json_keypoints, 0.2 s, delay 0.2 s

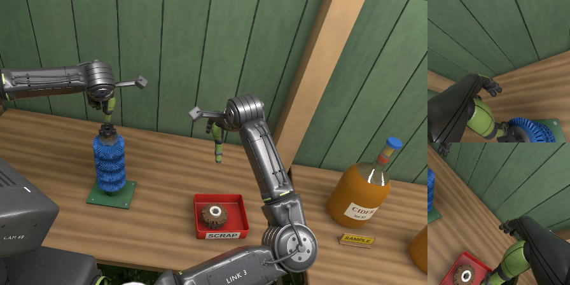R 505 -305 1088, 1 0 -100, 95 30 1, 96, tips 15 -13 123, 21 106 124, 4 106 125, -13 107 122, -28 105 102. L 581 23 1046, -1 -1 -100, -91 -41 1, 59, tips 9 -13 124, 24 -87 126, 6 -87 126, -10 -41 66, -21 -39 59. Base. Camera -165 -291 1674, 75 -1 -66, 12 -98 15
{"right": {"points": [504.6, -305.4, 1207.7, 449.9, -322.5, 1087.4, 560.4, -287.3, 1088.1], "thumb": [14.9, -12.8, 122.8], "index": [21.2, 105.8, 124.1], "middle": [4.0, 106.4, 125.2], "ring": [-12.6, 106.9, 121.6], "little": [-28.0, 104.8, 101.8]}, "left": {"points": [582.0, 23.6, 1166.4, 545.3, 6.8, 1046.7, 617.4, 38.8, 1046.1], "thumb": [8.7, -13.5, 123.7], "index": [24.0, -87.4, 125.6], "middle": [6.5, -87.5, 125.7], "ring": [-10.2, -40.7, 65.7], "little": [-21.4, -38.9, 59.3]}, "base": [0.0, 0.0, 0.000]}

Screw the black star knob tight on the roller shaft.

{"right": {"points": [503.5, -306.8, 1208.0, 449.0, -323.8, 1087.6, 559.5, -288.6, 1088.4], "thumb": [14.8, -12.7, 122.8], "index": [21.1, 105.8, 124.1], "middle": [4.1, 106.7, 124.7], "ring": [-12.6, 106.4, 121.3], "little": [-27.9, 104.3, 102.6]}, "left": {"points": [551.5, 9.1, 1165.5, 515.9, -16.9, 1045.7, 587.0, 33.4, 1045.3], "thumb": [19.5, -4.4, 124.3], "index": [24.0, -87.8, 125.5], "middle": [6.1, -87.9, 125.7], "ring": [-10.2, -40.7, 65.3], "little": [-21.1, -38.9, 59.4]}, "base": [0.1, -0.1, -0.001]}
